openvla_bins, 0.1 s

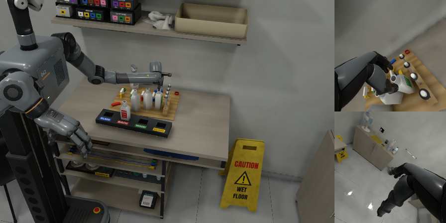R -292 98 868, -4 79 61, 99 13 -11, 96, tips 17 -13 122, 29 106 123, 6 107 125, -18 107 121. L -50 -168 1924, -4 79 61, -10 60 -79, 45, tips 17 -16 124, 26 -78 125, 6 -78 125, -13 -41 66. Base. Camera 2051, 4 -79 -61

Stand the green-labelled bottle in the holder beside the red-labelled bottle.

128 128 128 128 128 128 255 128 128 128 128 128 128 128 128 128 128 128 128 128 130 130 128 129 129 96 128 128 128 128 129 128 128 129 128 128 128 128 128 128 128
